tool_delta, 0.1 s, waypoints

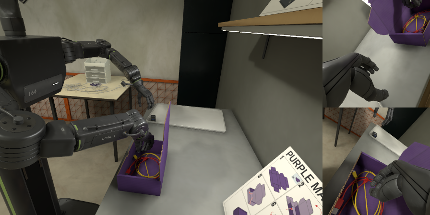R -72 458 614, -11 99 3, 37 1 93, 3, tips 13 32 104, 18 47 105, 3 48 105, -11 49 102, -23 51 91. L -83 414 953, 0 100 0, -84 0 54, 48, tips 13 -12 105, 18 -71 105, 3 -73 105, -10 -73 102, -23 -73 92. Base. Camera 1392, 1 40 92, 100 -3 0

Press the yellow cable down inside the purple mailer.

R494516557500500494502t500499501i500501501m500500501r500500500l500501500 L465512517500499494504t499504500i500501500m500502500r500500500 B500500500
